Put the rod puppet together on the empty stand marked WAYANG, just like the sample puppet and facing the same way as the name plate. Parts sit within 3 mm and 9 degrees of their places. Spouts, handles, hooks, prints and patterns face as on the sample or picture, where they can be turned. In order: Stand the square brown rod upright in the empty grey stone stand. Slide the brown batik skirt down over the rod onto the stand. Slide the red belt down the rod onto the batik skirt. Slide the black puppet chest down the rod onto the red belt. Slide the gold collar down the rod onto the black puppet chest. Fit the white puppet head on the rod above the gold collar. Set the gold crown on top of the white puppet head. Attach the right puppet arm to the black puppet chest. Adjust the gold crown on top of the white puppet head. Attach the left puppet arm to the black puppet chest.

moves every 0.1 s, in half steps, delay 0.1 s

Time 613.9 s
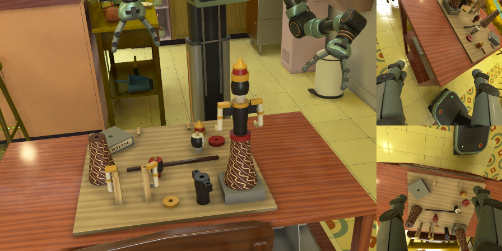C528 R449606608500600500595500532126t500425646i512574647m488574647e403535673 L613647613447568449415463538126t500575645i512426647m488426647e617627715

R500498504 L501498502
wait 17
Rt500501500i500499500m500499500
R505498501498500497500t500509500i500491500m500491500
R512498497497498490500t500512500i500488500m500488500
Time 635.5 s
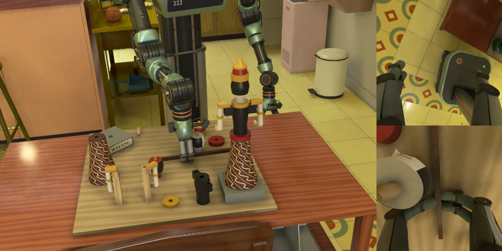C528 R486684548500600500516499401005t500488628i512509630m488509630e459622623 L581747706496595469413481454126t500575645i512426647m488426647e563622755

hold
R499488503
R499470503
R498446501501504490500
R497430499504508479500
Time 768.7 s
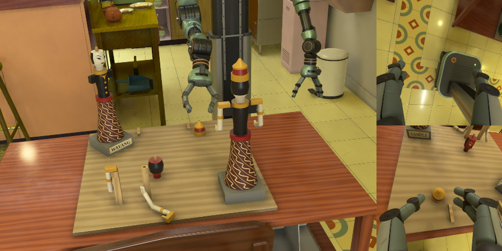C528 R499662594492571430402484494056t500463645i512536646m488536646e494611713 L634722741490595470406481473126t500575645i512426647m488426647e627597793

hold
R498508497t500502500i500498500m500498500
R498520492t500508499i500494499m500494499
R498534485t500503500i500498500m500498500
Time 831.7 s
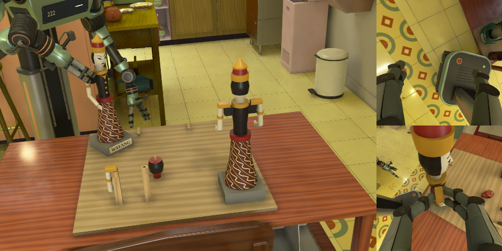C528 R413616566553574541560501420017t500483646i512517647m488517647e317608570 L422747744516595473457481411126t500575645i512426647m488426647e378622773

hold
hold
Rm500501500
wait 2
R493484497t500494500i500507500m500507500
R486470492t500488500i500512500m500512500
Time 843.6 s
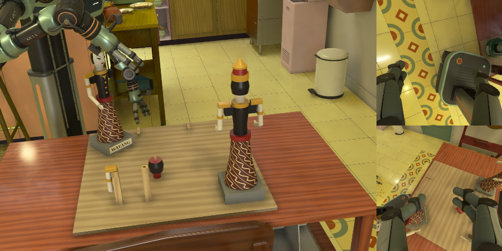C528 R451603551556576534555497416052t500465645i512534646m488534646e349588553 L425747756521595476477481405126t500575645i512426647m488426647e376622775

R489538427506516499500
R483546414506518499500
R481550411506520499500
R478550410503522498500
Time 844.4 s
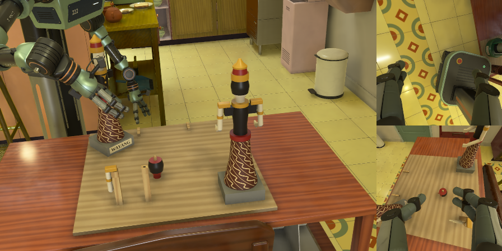C528 R443622517565572523530503405052t500465645i512534646m488534646e344587553 L425747755521595476477481404126t500575645i512426647m488426647e376622775

R462558418499526498500
R462562425497524499500
R461564432496522500500
R466560444497518502500
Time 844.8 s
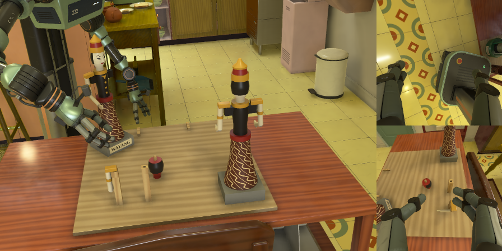C528 R436635500569571511513502401052t500465645i512534646m488534646e344590554 L425747755521595476477481404126t500575645i512426647m488426647e376622775

R474548462498514501500
R485530479498508501500
R492516491498504501500
R497502499498502501500
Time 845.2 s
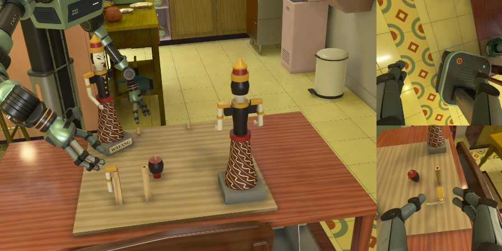C528 R431644492570572504505501400052t500465645i512534646m488534646e346593555 L425747755521595477477482404126t500575645i512426647m488426647e376622775

hold
hold
hold
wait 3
R505510501t500508500i500492500m500492500
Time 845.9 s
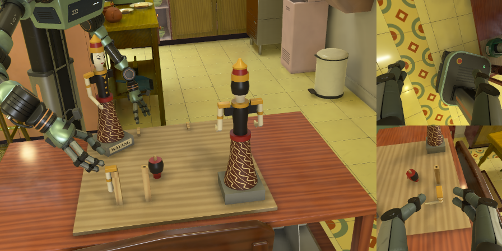C528 R431645492569572504504501400052t500465645i512534646m488534646e346594556 L425747755521595476477481404126t500575645i512426647m488426647e376622775

R511522503t500512500i500488500m500488500
R516532504t500505500i500496500m500497500
R517532501t500504499i500497499m500496499
R515530502t500503500i500497500m500497500
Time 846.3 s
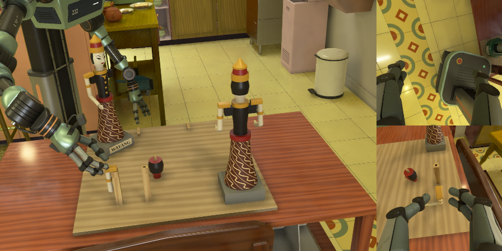C528 R433650492569572504504501400037t500473645i512527646m488527647e350596557 L425747755521595476477481404126t500575645i512426647m488426647e376622775

R511524503t500504500i500497500
R507512503t500509498i500494499m500493499
R502502503t500501500i500498500m500498500
Rt500503500i500498500m500497500
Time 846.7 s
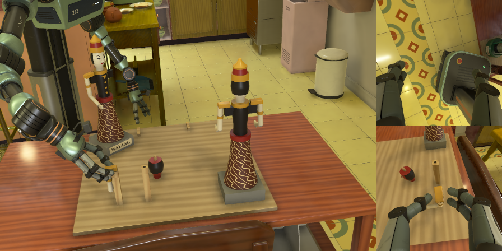C528 R436654492569572504504501400026t500479644i512523646m488522646e355599558 L425747755521595476477481404126t500575645i512426647m488426647e376622775

Rt500497501i500500501m500501501
Rt500502501i500498501m500497501
Rt500503500i500496500m500496500
Rt500504500i500495500m500495500
Rt500505500i500495500m500494500
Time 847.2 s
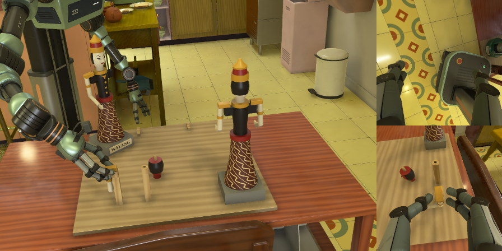C528 R435654492569572504504501400025t500479645i512522647m488521647e355599558 L425747755521595476477481404126t500575645i512426647m488426647e376622775

Ri500496500m500495500
Rt500504500i500495500m500495500
Rt500504500i500495500m500494500
Rt500499500i500495500m500499499
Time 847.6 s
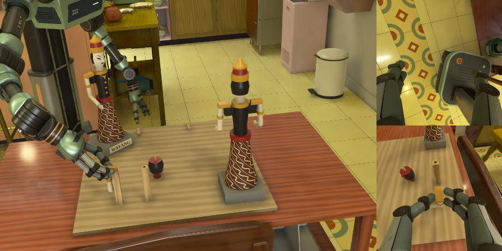C528 R435654492569572504504501400014t500484645i512516646m488514647e355599558 L425747755521595476477481404126t500575645i512426647m488426647e376622775

Rt500502499i500499499m500497498
Rt500509497i500495498m500493497
Rt500515494i500492496m500489496
Rt500516493i500490496m500488496
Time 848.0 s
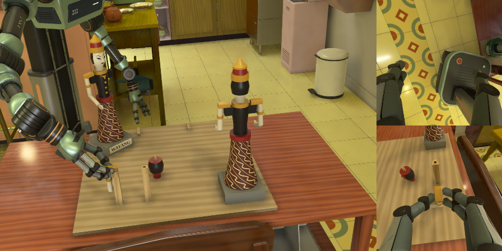C528 R435654492569572504504501400013t500484646i512514647m488513646e355599558 L425747755521595477477481404126t500575645i512426647m488426647e376622775

Ri500489496
hold
hold
R498486501
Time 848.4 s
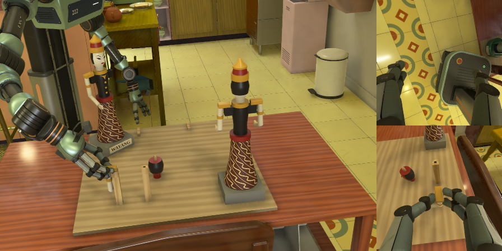C528 R435654492569572504504501400010t500486645i512514646m488513647e355599558 L425747755521595476477481404126t500575645i512426647m488426647e376622775

R498474501
R498466501
R499462503
R498454504
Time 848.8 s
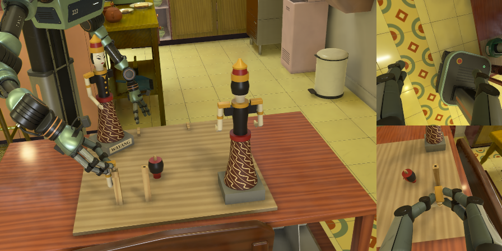C528 R435650492569572503504501400010t500486645i512514646m488513647e353598557 L425747755521595476477481404126t500575645i512426647m488426647e376622775

R497440502500504500500
R498418501498506501500
R498398501499510503500
R498386501500512504500
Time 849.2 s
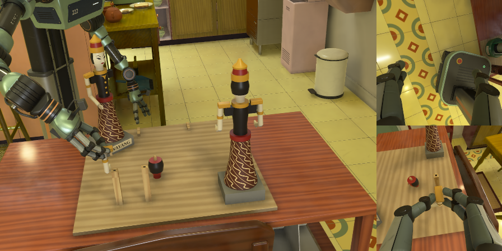C528 R435639492569572502502501400010t500486645i512514646m488513647e347593555 L425747755521595477477482404126t500575645i512426647m488426647e376622775

R500386500501516506500
R504392500501520509500
R510404501502524511500
R511436503502522511500
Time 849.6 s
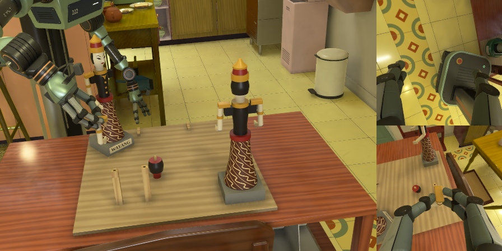C528 R435614491564576493488501401010t500486645i512514646m488513647e342580551 L425747755521595476477481404126t500575645i512426647m488426647e376622775

R510464501502518508500
R507486500
R503494501
hold
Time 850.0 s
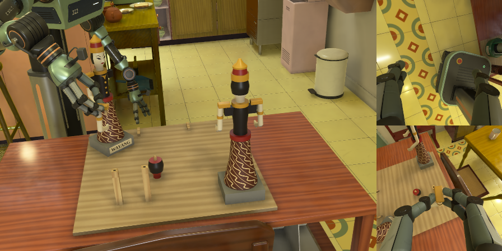C528 R437608491559580488478502402010t500486645i512514646m488513647e345580550 L425747755521595476477481404126t500575645i512426647m488426647e376622775

hold
hold
R499496503498500501500 B500503497
B501508492
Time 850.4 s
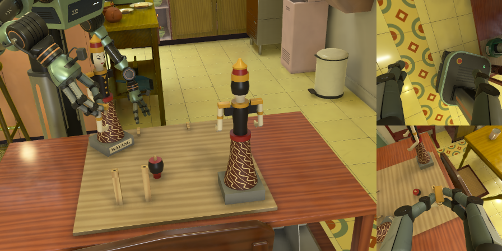C528 R437608491560579488478501402010t500486645i512514646m488513647e345580550 L425747755521595476477481404126t500575645i512426647m488426647e376622775

R500496504 B503515486
B505522480
B506528474
B507534468
